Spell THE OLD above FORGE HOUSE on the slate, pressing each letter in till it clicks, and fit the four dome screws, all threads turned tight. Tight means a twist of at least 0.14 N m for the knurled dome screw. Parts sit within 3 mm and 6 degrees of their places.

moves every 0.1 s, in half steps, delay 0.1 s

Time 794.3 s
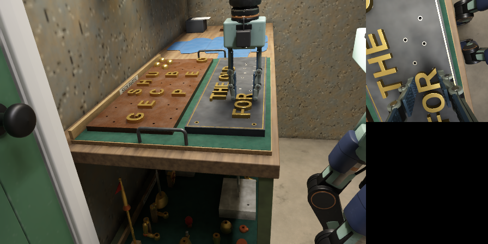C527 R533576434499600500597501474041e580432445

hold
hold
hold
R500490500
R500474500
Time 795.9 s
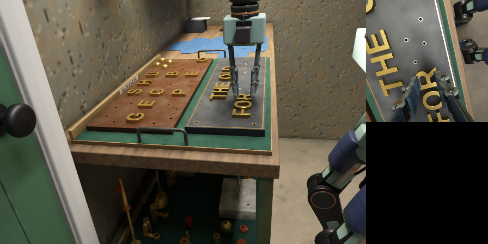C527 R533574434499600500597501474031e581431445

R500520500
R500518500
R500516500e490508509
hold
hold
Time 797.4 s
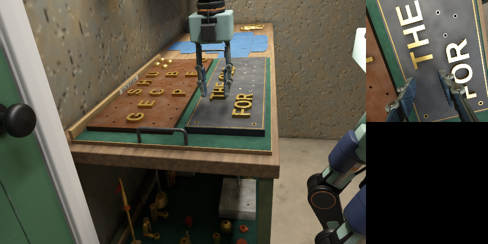C527 R513570430500600500597500474046e570438447

R400502481501500503505
R403502480
R403500480
R402502482
R404502483
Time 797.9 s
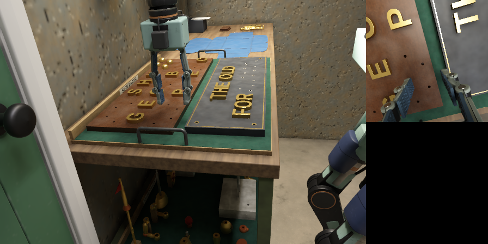C527 R484570424500600500597500474056e554452445

R416502485
R432502488
R450506491
R469510493
R484506496
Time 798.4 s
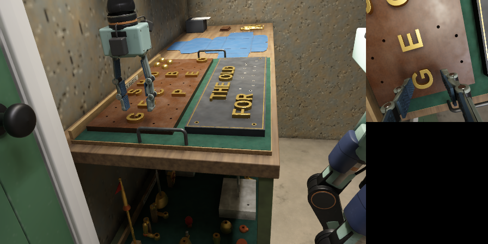C527 R464571420500600500597500474056e542467439

R494502500
hold
hold
hold
R500512500
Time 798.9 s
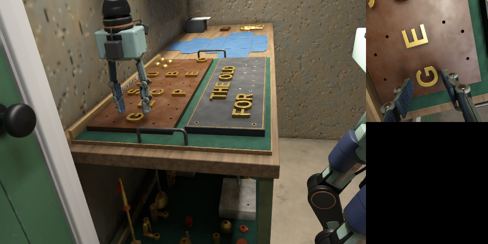C527 R462572420499600500597501474056e541468439

R501526498
R501526498
R500518500
hold
hold
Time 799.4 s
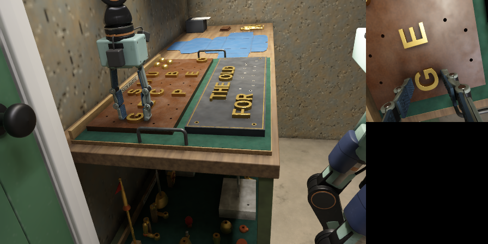C527 R462577420499600500597501474056e540470439

R500500500500500500496
hold
hold
hold
R500500500500500500476
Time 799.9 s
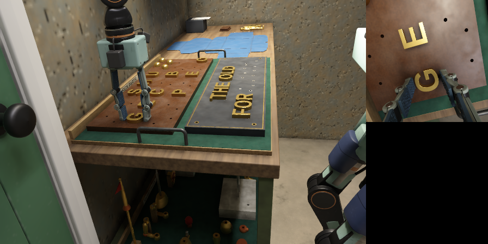C527 R462577420499600500597501474052e540471439

hold
hold
hold
R500498500
R500490500
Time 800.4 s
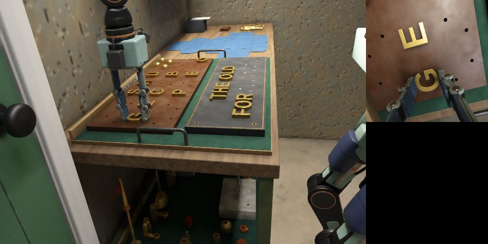C527 R462577420499600500597501474042e540471439

R502480501
R511468504
R524458509
R553468517
R580484526499500497500e549440535
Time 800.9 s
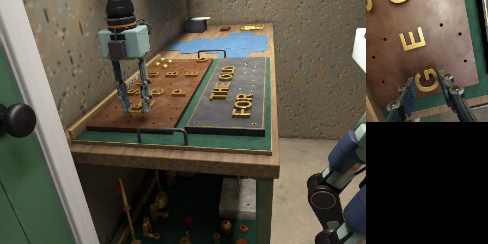C527 R464571421499600501597501474042e543465440

R593496531e557440537
R596498534e558442529
R595500532e558446523
R597498532e559450519
R597500532
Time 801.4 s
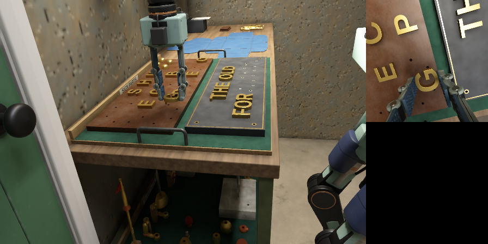C527 R488569429499600500597501474042e558448447

R595500532
R593498531
R594498534
R596500534
R591500530
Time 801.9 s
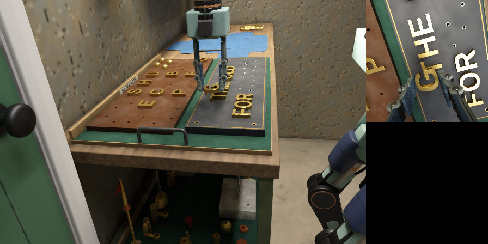C527 R515569438499600500597501474042e576436450

R580500526
R567502522
R547506517
R528508510500500500500
R513508505
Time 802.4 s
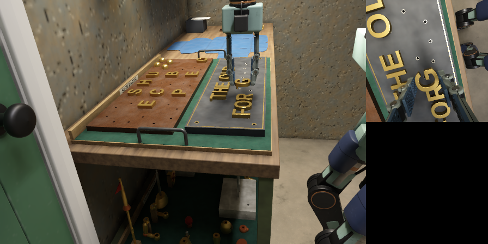C527 R534569445499600500596501474042e588430449

hold
hold
hold
R500508500
R499518502
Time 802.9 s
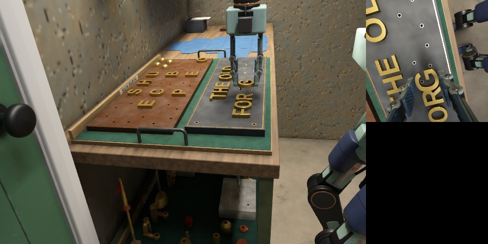C527 R536571445499600500596501474042e588430449

R499520502
R500518500
R500516500
R500512500
hold
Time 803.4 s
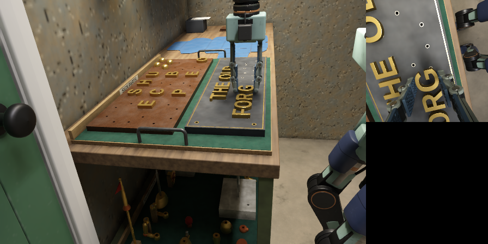C527 R536575446499600500597501474042e584432451

R500502500
hold
hold
R500504500501500498510
hold
R500502500
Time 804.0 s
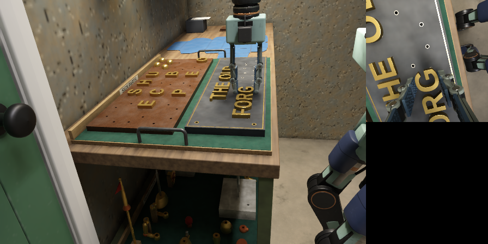C527 R536576445500600501597500474046e583432451

hold
R500490500
R500474500
R501472498
hold
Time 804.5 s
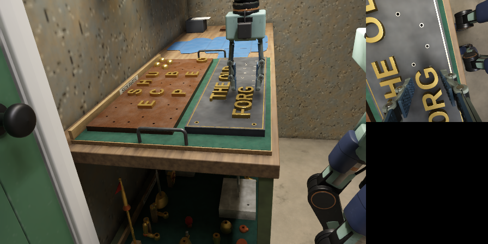C527 R536574445500600500596500474052e585431450

R498498499
hold
R500500500500500500478
hold
hold
